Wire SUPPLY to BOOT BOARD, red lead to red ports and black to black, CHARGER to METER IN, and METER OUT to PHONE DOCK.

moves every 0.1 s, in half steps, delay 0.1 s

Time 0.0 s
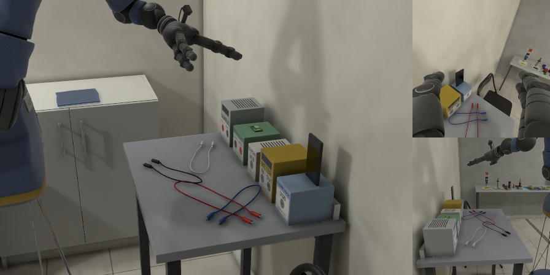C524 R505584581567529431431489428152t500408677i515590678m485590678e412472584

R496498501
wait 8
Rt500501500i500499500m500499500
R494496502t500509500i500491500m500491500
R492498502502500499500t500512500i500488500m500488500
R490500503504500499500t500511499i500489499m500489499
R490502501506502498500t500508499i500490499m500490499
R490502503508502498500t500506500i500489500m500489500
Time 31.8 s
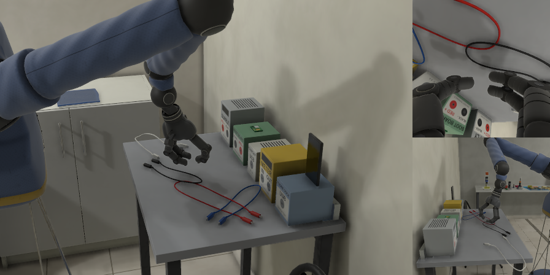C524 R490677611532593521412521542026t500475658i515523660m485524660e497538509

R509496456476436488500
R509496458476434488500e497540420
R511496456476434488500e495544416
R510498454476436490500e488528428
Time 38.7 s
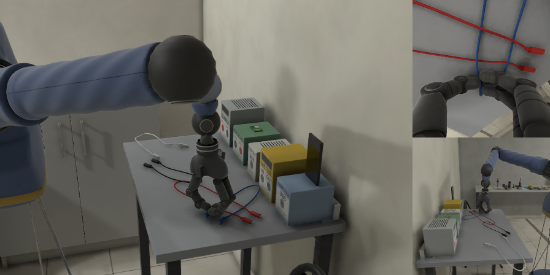C524 R503686552506599491583490444000t500487658i515506660m485512659e487556463

R458442483510522497500t500509495i500493496m500493497e453488436
R450432478510528497500
R449424479510532497500t500511494i500491495m500491496
R451420480510536499500t500513492i500489494m500489495
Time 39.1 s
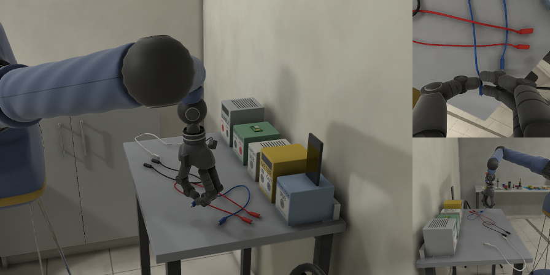C524 R494673548507600497572493431000t500487659i515506660m485513660e478554451

R457416481508538500500t500515491i500488493m500488494e445488443
R464414483504540501500t500516489i500486491m500486492e452480455
R471410485502542501500t500518488i500485491m500485492e457478466
R475410486502544501500t500519487i500484490m500484491e459476472
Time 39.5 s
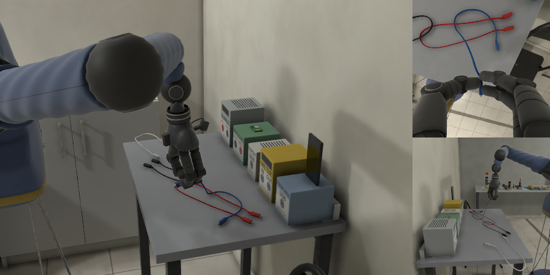C524 R486656543508600501549497413000t500487659i515505660m485512660e467550439

R478408487502546501500e460474476
R483406490502546501500e464472483
R488408493501546502500e463458487
R495406495501546502500e457442495
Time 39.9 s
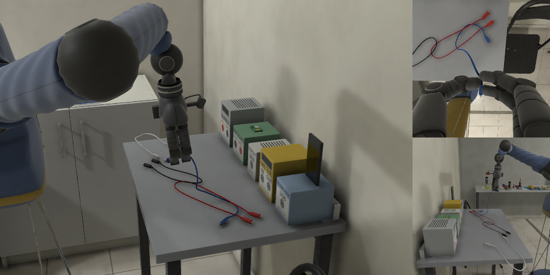C524 R482637540508600501518500402000t500487659i515505660m485512660e458544434

R499408496502546501500e452438499
R501416498502542501500e456446498
R501430498501536502500e465454501
R502450499501526502500e474468503
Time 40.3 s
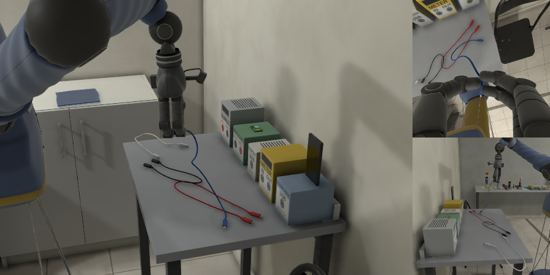C524 R482619539508600501486502401000t500487659i515505660m485512660e449531434

R500466500500518500500t500518488i500485491m500485492e481480499
R498482501t500516490i500487492m500487493
Rt500513492i500490494m500489495
R499496502500500500500t500509494i500492495m500492496
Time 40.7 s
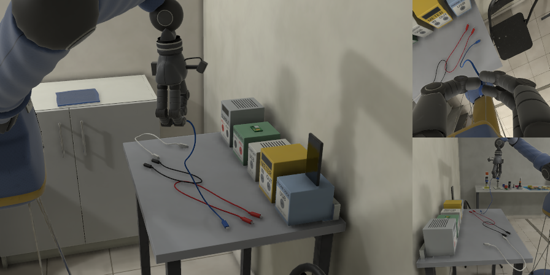C524 R482613539507600500475502403000t500487659i515505660m485512660e445525435

hold
hold
hold
hold
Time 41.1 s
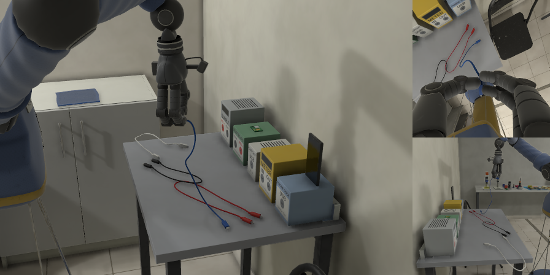C524 R482613539507600501475502403000t500487659i515505661m485512660e445525435

hold
hold
hold
R496512499500510500500
R493528498501520502500
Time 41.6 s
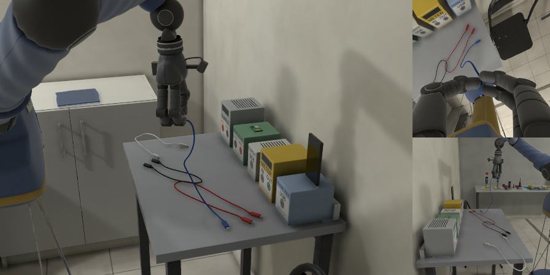C524 R482613539507600501475502403000t500487659i515505660m485512660e445525435

R492544494501530504500
R492558492502540506500e512536484
R490570492502548506500t500511494m500491496e515538486
R486576495502554506500t500513492i500490494m500490495e520544488
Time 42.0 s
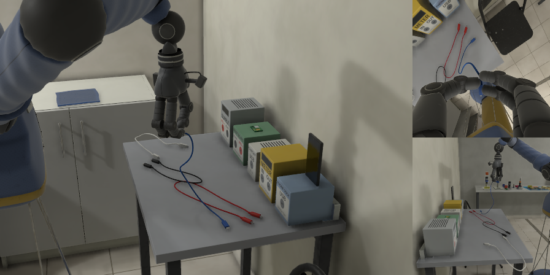C524 R482622537504600500455502411000t500487659i515505660m485512660e447529434

R483578505501554504500t500515491i500488493m500488494e525542493
R479580514501554502500t500516490i500487492m500487493e530534504
R476578527501552502500t500518488i500486491m500485492e538522518
R473576539501548502500t500519487i500484490m500484491e545516529
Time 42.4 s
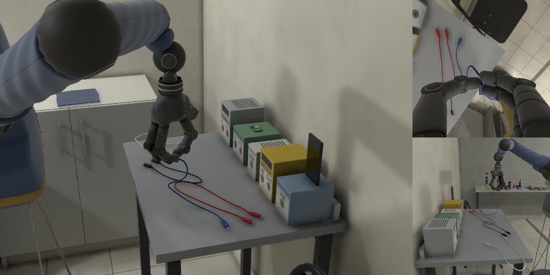C524 R479640538501600500424501435000t500487659i515505660m485512660e453536434

R472572547500546500500e553512541
R473570551502544499500e553512550
R475564553502540499500e554510553
R479560551502536499500e548496561
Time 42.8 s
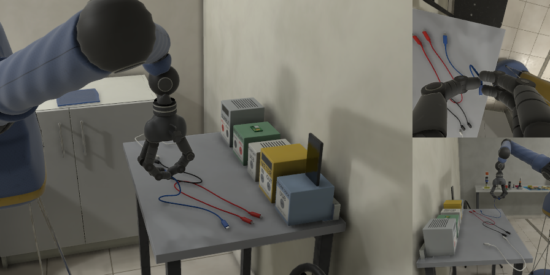C524 R473656547500600499406500465000t500487659i515505660m485512660e465536446

R483562552502534499500e548486576
R484566556502534499500e556498582
R488564555502530499500e559518577
R493558550502524499500e554540560
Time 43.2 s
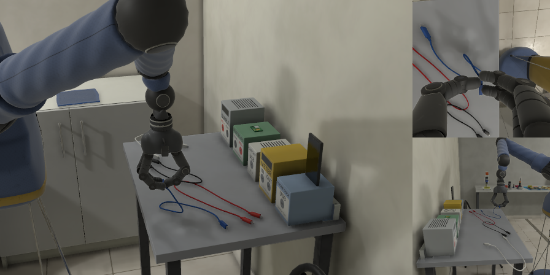C524 R470671558500600499400500490000t500487659i515505660m485512660e478533464

R497546540502520499500e547560535
R495536535502516499500e542572517
R495532526502510499500t500518488i500486491m500485492e535574507
R495532518t500515491i500488493m500488494e528574503
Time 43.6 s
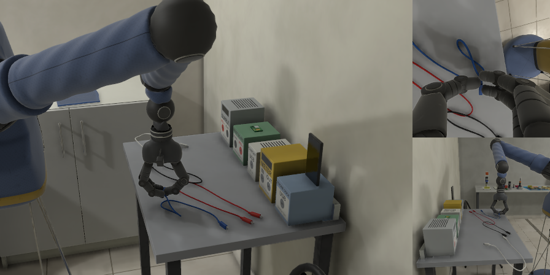C524 R469682567500600499400500506000t500487659i515505660m485512660e489543476

R495528512t500511493i500491495m500491495e520560497
R496522509t500510494i500492496m500492496e512540499
R497514505
R497506503i500492495
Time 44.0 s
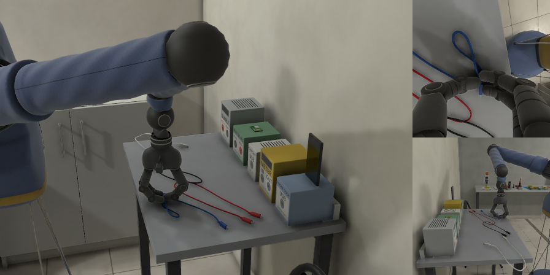C524 R468688570500600500400500508000t500487660i515505661m485512661e494554478

Rt500512492i500490494m500490495
Rt500514491i500489493m500489494
Rt500516490i500487492m500487493
Rt500517488i500486491m500486492
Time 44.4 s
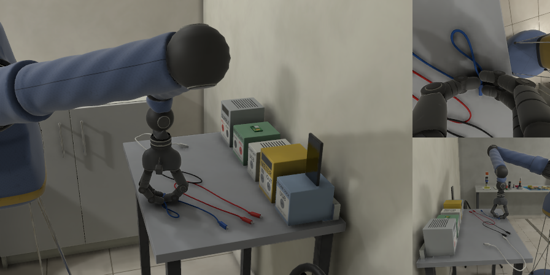C524 R468689571500600500400500508000t500487659i515505661m485512660e494555478

Rt500520487i500484490m500484492
Rm500484491
hold
hold
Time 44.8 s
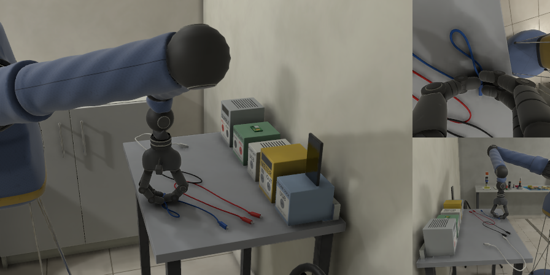C524 R468689571500600500400500508000t500487659i515505660m485511660e494555478

R497492503
R496482507
R491472521499496498500t500518487i500485490m500485492
R485470535499490498500t500515490i500488493m500488494
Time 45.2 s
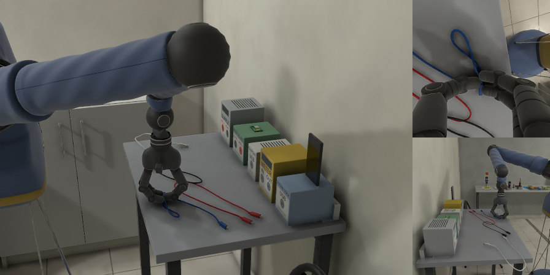C524 R468688571500600500400500508000t500487659i515505661m485511660e494554478

R482478547498484501500t500512492i500491494m500490495
R481492551498480501500t500510494i500492495m500492496e518488559
R479502551500480500500e519496561
R478508548502480499500e517504555
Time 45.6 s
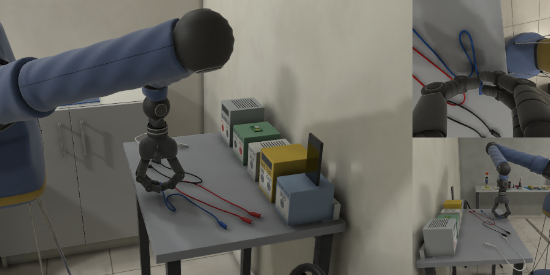C524 R465684580500600499400500497000t500487660i515505661m485512660e497549490

R484518533
R491524519500494500500
R494520510
R495512505
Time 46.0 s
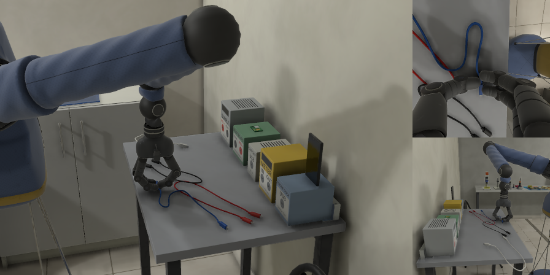C524 R462688587501600500401500488000t500487660i515505661m485512660e501551501

hold
Rt500512492i500490494m500490495
Rt500514491i500488493m500489495
R499500502500500500500t500516490i500487492m500487494
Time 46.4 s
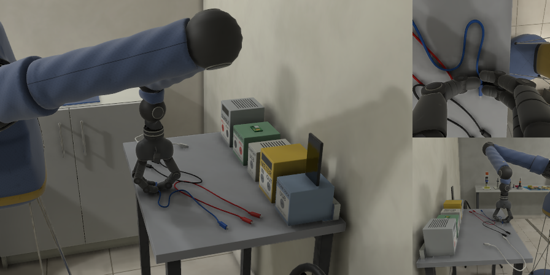C524 R462689588500600500401500487000t500487660i515506661m485512660e501552502

Rt500517488i500485491m500486493
Rt500519487i500484490m500485492
Rt500518487i500485490
R498496501t500510492i500494494m500492495
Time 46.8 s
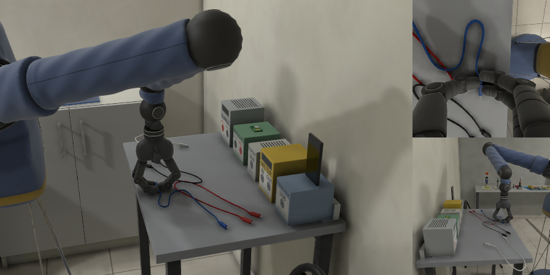C524 R462689588500600500401500487000t500487659i515505661m485511660e501553501

R496494501t500497498i500509498m500504499
Rt500489499i500517499m500511500
R499494498499500498500t500487501i500518501m500512501
R509480493500500494500t500490501i500512501
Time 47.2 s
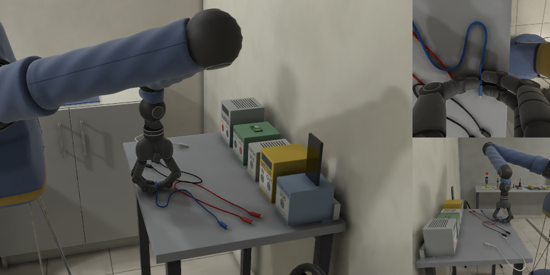C524 R462689588500600500401500487008t500484658i515513659m485515659e501552502

R521468486503500489500t500496500i500505500m500504500
R540462472505504482500i500501500m500501500e475476440
R559464459508512477500t500501500e467478420
R568470454512532476500
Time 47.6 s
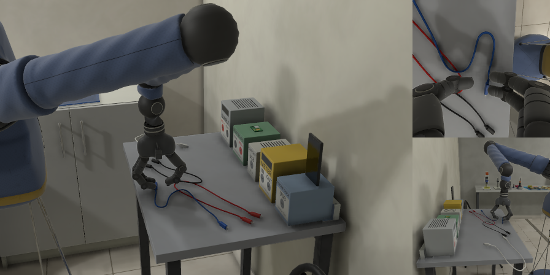C524 R467684585508600502401508488027t500474658i515524660m485524660e498548495

R568478454515550479500
R564484460517560485500
R558488463518564491500
R551490467518566497500e473516431
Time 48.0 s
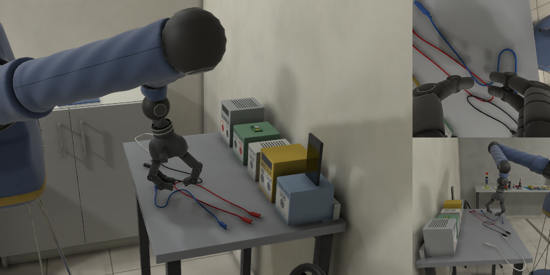C524 R482679575523597507405521521026t500475659i515524660m485524660e492548477

R547490468518566499500e472514437
R546492471519566501500e473518441
R545494469518566503500
R544494471517566508500
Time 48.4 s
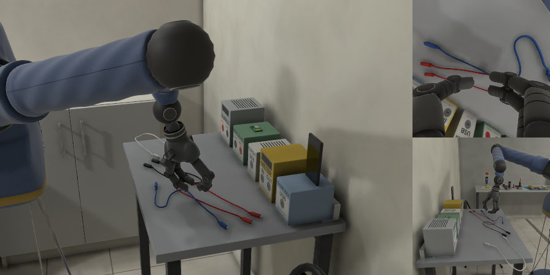C524 R493677568528596509427515566026t500475659i515524660m485524660e486551464

R544494471517566508500
R543496474515566510500e481520460
R541496474513566511500e483512467
R543496474512566513500e484510473
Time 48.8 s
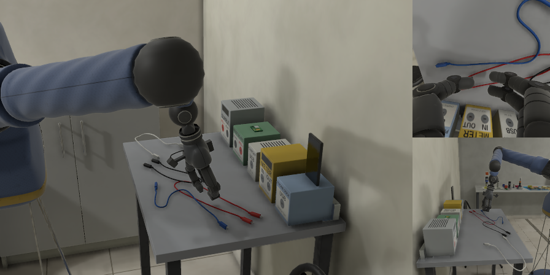C524 R503677561525597508466501594026t500475659i515524660m485524660e482555455

R543498474512568513500e487516477
R540500472510568514500e493518483
R540502472506566515500e497512490
R541502474505566517500
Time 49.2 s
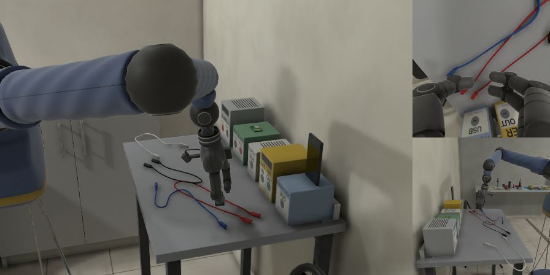C524 R512677555518598505516492598026t500475659i515524660m485524660e479557450

R541504474503564518500
R537506475500556516500
R533508478497546513500
R525512485497530511500e512504513
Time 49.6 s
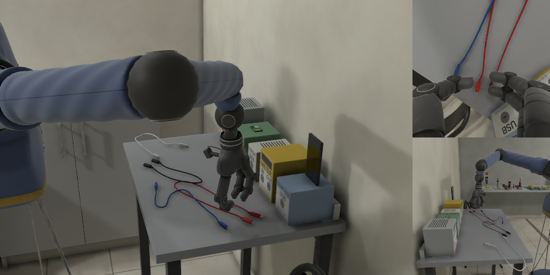C524 R521679550506600502559494580026t500475659i515524660m485524660e480560451

R516514489496514507500
R507508496
hold
R496498501500500500500
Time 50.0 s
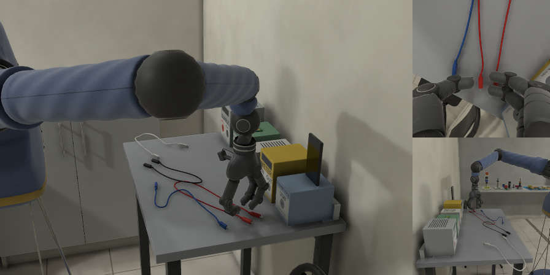C524 R525682547500600500570500571026t500475659i515524660m485524660e483560454

hold
hold
R498498501501500498500i500499500m500499500
R496504499504496491500t500501500
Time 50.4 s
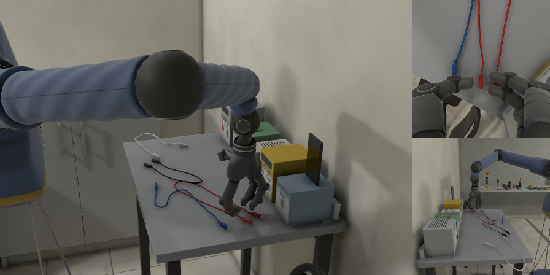C524 R525682547500600500570500571026t500475659i515524660m485524660e483560454

R493512496504490484500t500507497i500494498m500494498
R493518496505490486500t500501500i500499500m500499500
R493520498503494489500t500507497i500494498m500494498
R494520500t500500501i500499501m500499501
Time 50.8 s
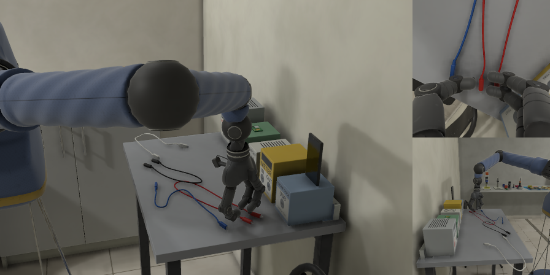C524 R525685546509600503566492575019t500479657i515521659m485521659e480563449

R492518502t500503499i500496499m500496499
R494512502t500497502i500501501m500501501
R496508499t500498501i500501501m500501501
hold
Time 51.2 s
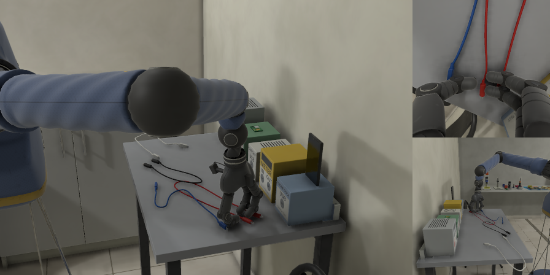C524 R524689546510599503566491575016t500480658i515518659m485518659e480566448

Rt500499501
hold
R498500501
Rm500501501
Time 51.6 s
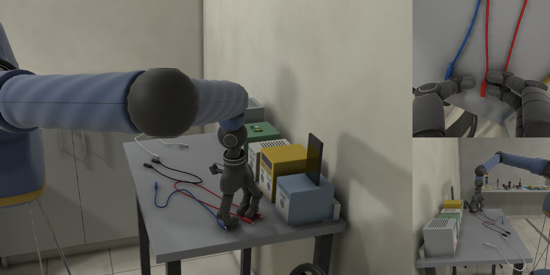C524 R524689546510599503566491575018t500479658i515519660m485519659e480566448

hold
hold
hold
Rm500500501
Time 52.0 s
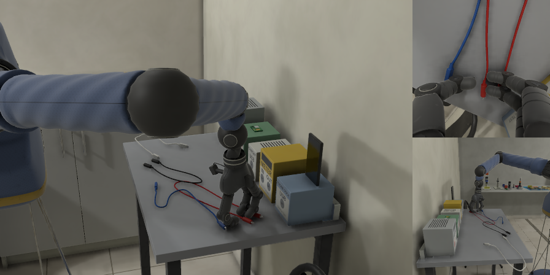C524 R524689546510599503566491575018t500479658i515519660m485520660e480566448

Rt500505500i500495500
hold
Ri500495500
Rt500503500i500495500
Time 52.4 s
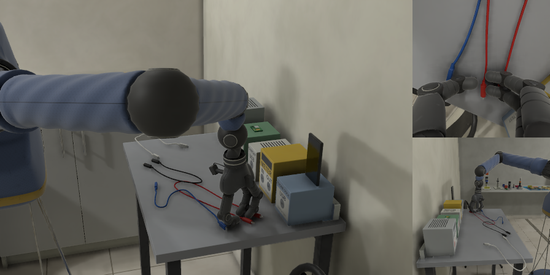C524 R524689546511599503566491575012t500483658i515516660m485520660e480566448

Rt500503501i500495500m500501500
Ri500495500
Rt500503500i500495500
Rt500503500i500495500
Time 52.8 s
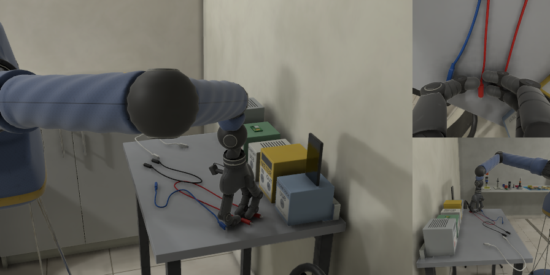C524 R524689546511599503566490575006t500486659i515510660m485520660e480566448

Rt500499500i500495500
Ri500497499
Rt500502498i500497498m500497499
hold
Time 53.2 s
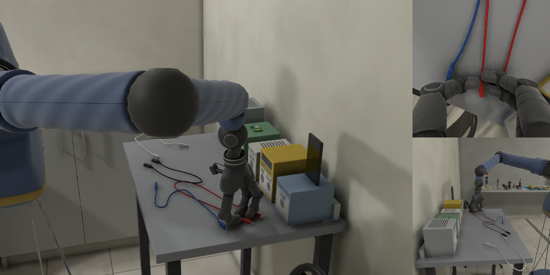C524 R524689546510599503566490575005t500486658i515508661m485520660e480566448

Rt500503499
hold
hold
hold
